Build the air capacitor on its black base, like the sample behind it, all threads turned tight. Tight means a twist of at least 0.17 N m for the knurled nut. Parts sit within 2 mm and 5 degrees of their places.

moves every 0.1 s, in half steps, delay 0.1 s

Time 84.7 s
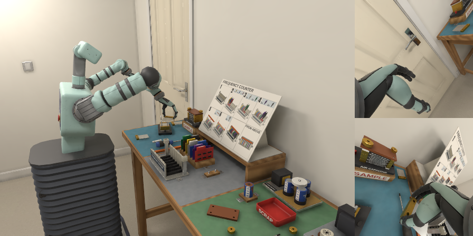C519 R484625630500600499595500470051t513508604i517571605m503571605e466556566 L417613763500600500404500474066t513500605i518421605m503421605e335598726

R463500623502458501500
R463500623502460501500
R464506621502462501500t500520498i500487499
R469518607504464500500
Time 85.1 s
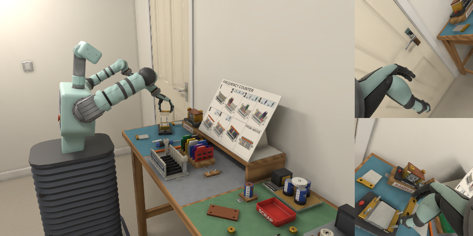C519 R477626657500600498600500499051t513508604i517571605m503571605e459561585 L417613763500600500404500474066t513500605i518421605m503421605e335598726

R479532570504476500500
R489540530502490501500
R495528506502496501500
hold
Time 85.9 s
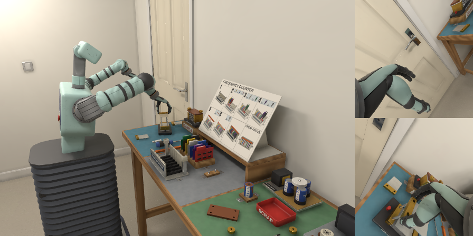C519 R474633667499600500599501511051t512508605i518571605m503571605e457568592 L417613763500600500404500474066t513500605i518421605m503421605e335598726

R499502497496500498500
R497504496
R499506497
R499506497
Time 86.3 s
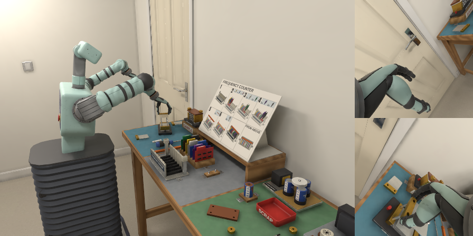C519 R474635667500600498599500511051t512508605i518571605m503571605e456568593 L417613763500600500404500474066t513500605i518421605m503421605e335598726

hold
R499498497
hold
hold
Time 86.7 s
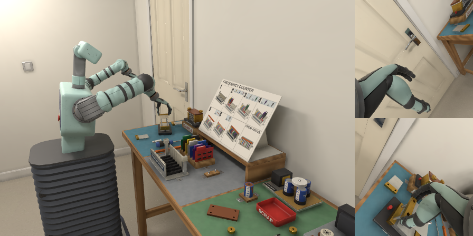C519 R474636667500600498599500511051t512508605i518571605m503572605e456569593 L417613763500600500404500474066t513500605i518421605m503421605e335598726

hold
hold
R498496495
hold
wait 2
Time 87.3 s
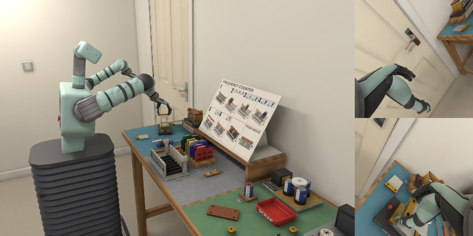C519 R474636667500600498599500511051t512508605i518571605m503571605e456569593 L417613763500600500404500474066t513500605i518421605m503421605e335598726

R500502496t502520497
R500510496e504518502
R499514497
R499516497
R497528496
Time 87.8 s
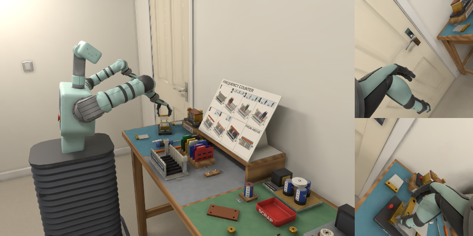C519 R474639666500600498599500511051t513508605i518571605m503571605e457572593 L417613763500600500404500474066t513500605i518421605m503421605e335598726

R497538496
R499532497
R499520497
R497508496
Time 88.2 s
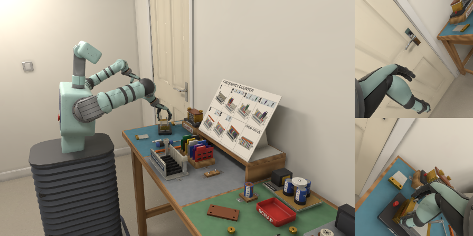C519 R474646666500600498599500511051t513508605i518571605m503571605e457576594 L417613763500600500404500474066t513500605i518421605m503421605e335598726

R497500496
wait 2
Rt501510500i500493500m500496500
Rt500501500i500499500m500499500
Rt500499500i500501500m500501500
R499496497t500499500i500502500m500502500
Rt500498500i500502500m500503500
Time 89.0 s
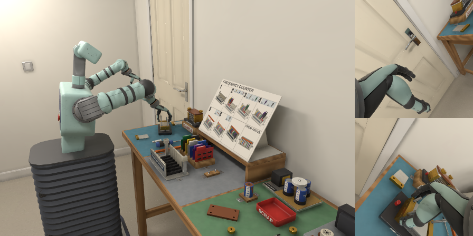C519 R474647666500600498599500511055t513505605i518573606m503573605e457577594 L417613763500600500404500474066t513500605i518421605m503421605e335598726

Rt500498500i500503500m500503500
Rt500494500i500506500m500505500
Rt500495500i500505500
Ri500503500
hold
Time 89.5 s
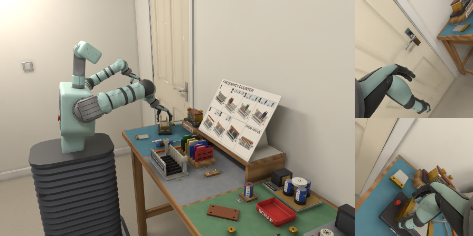C519 R474647666500600498599500511066t513500605i518579606m503578605e457577594 L417613763500600500404500474066t513500605i518421605m503421605e335598726

hold
Rm501500500
R499484497
R499460497
R496430494500502500500
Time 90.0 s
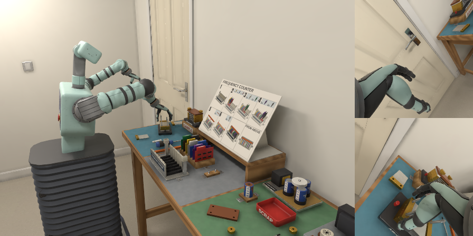C519 R474644667500600498599500511066t513500605i518579606m504578605e457574594 L417613763500600500404500474066t513500605i518421605m503421605e335598726

R492402489500506500500
R474412476500522500500
R446452455502548501500
R429492440500564500500e479482514
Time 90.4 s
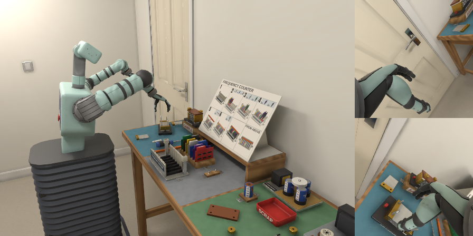C519 R468628661500600499600500492066t513500605i518579606m504578605e454561592 L417613763500600500404500474066t513500605i518421605m503421605e335598726

R425514436500570500500e486500515
R427522432500570500500
R429526427500570500500
R431526423499572502500
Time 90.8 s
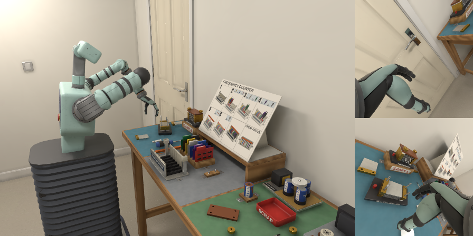C519 R452632647500600500583500444066t513500605i518579606m504578605e452562594 L417613763500600500404500474066t513500605i518421605m503421605e335598726

R434524422499572502500
R438530422498568499500
R442538424498566499500
R453544441499552502500e531572487
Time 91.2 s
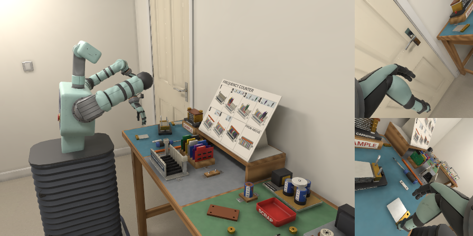C519 R439639631501600501544500410066t513500605i518579606m504578605e458570591 L417613763500600500404500474066t513500605i518421605m503421605e335598726

R474546467499528502500e521568493
R489536486497512501500e509544500
R496516494e501518503
R497502496500500500500e500504500
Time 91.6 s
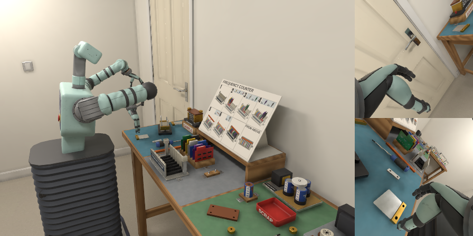C519 R436646627500600500532500405066t513500605i518579606m504578605e461580590 L417613763500600500404500474066t513500605i518421605m503421605e335598726

Re496496503
hold
hold
R499512497
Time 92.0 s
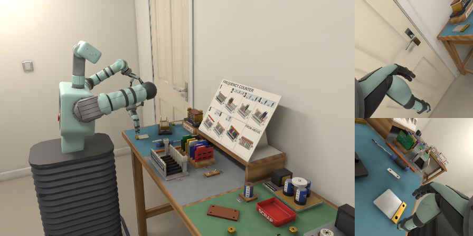C519 R436646627500600500532500405066t513500605i518579606m504578605e461579590 L417613763500600500404500474066t513500605i518421605m503421605e335598726

R501528498
R501536498
R499536497
R499532497
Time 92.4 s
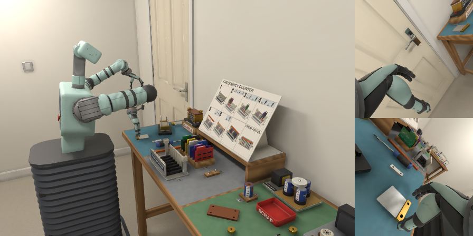C519 R436654627500600500532500405066t513500605i518579606m504578605e460584591 L417613763500600500404500474066t513500605i518421605m503421605e335598726

R499526497
R499514497
hold
hold
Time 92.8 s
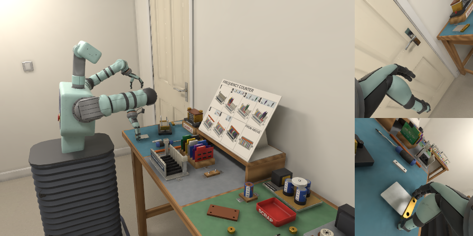C519 R436658627500600500532500405066t513500605i518579606m504578605e460587592 L417613763500600500404500474066t513500605i518421605m503421605e335598726

hold
Rt500504500i500496500m500495500
hold
Rt500504500i500496500m500495500
Rt500504500i500496500m500495500
Rt500504500i500496500m500495500
